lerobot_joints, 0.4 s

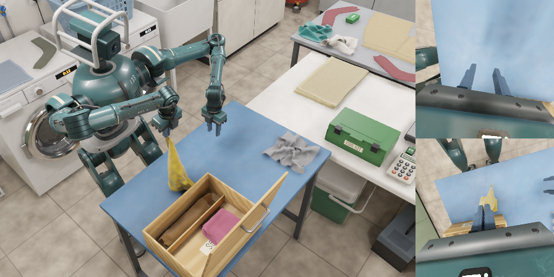R joints 123 12 -104 97 134 -83 78, 341 16 1101, -21 1 -98, 2 100 0, 3. L joints 93 73 -104 127 86 -78 -36, 350 279 919, 1 -6 -100, 100 -1 1, 38. Torso joints 402. Base. Camera 1146 -596 2084, -48 50 -72, 75 66 -4
{"right_j1.pos": 123.3, "right_j2.pos": 12.0, "right_j3.pos": -104.1, "right_j4.pos": 97.2, "right_j5.pos": 134.2, "right_j6.pos": -83.0, "right_j7.pos": 77.7, "right_grip.pos": 2, "left_j1.pos": 92.8, "left_j2.pos": 72.7, "left_j3.pos": -103.9, "left_j4.pos": 126.9, "left_j5.pos": 85.5, "left_j6.pos": -77.8, "left_j7.pos": -36.1, "left_grip.pos": 35, "t1.pos": 402.4, "forward.pos": 0.0, "left.pos": 0.0, "turn_left.pos": 0.0}

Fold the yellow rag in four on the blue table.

{"right_j1.pos": 121.8, "right_j2.pos": 17.8, "right_j3.pos": -108.5, "right_j4.pos": 103.4, "right_j5.pos": 129.0, "right_j6.pos": -79.0, "right_j7.pos": 76.1, "right_grip.pos": 5, "left_j1.pos": 92.7, "left_j2.pos": 72.7, "left_j3.pos": -103.9, "left_j4.pos": 126.8, "left_j5.pos": 85.4, "left_j6.pos": -77.7, "left_j7.pos": -36.1, "left_grip.pos": 35, "t1.pos": 403.0, "forward.pos": 0.0, "left.pos": 0.0, "turn_left.pos": 0.0}
